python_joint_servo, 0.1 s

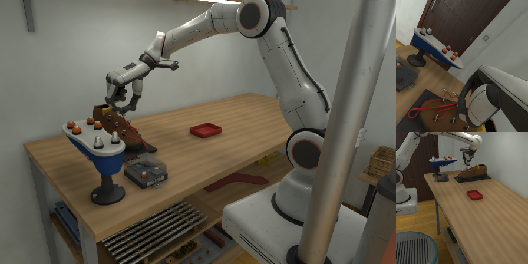R joints -10 29 81 28 83 -129, 640 285 139, 6 21 -98, -9 98 20, 0, tips 24 56 155, 27 73 157, 10 64 92, -14 60 82, -30 59 74. Torso joints 390. Base. Camera -253 597 445, 75 -55 -37, -58 -82 4
arm.servo_j([-0.170, 0.504, 1.412, 0.492, 1.454, -2.256])
arm.gripper.move(0.000)
arm.move_thumb(0.024, 0.056, 0.155)
arm.move_index(0.027, 0.073, 0.157)
arm.move_middle(0.010, 0.064, 0.092)
arm.move_ring(-0.014, 0.060, 0.082)
arm.move_little(-0.030, 0.059, 0.074)
torso.move(0.390)
base.move(0.000, 0.000, 0.000)

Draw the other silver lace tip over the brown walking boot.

arm.servo_j([-0.153, 0.576, 1.319, 0.533, 1.460, -2.300])
arm.move_thumb(0.025, 0.060, 0.153)
arm.move_index(0.027, 0.070, 0.155)
arm.move_middle(0.010, 0.063, 0.093)
